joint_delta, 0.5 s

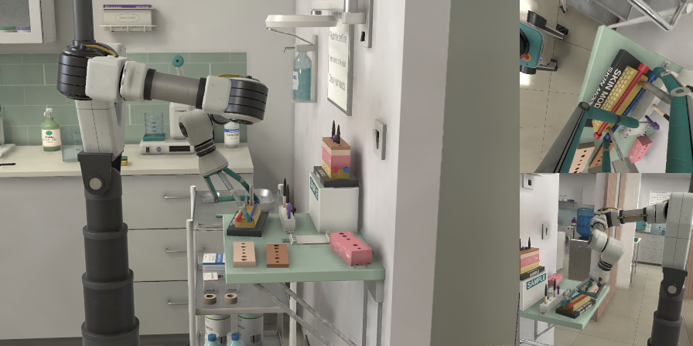R joints 82 4 -107 114 -126 90 -60, 360 90 27, 40 -4 -91, 91 -7 41, 162, tips 0 53 154, 90 52 196, -91 52 196. Torso joints 474. Base. Camera 518 -1808 611, -5 97 -23, 100 5 0

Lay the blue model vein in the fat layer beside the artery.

R500500500500500500500512t500500500i507504496m493504496
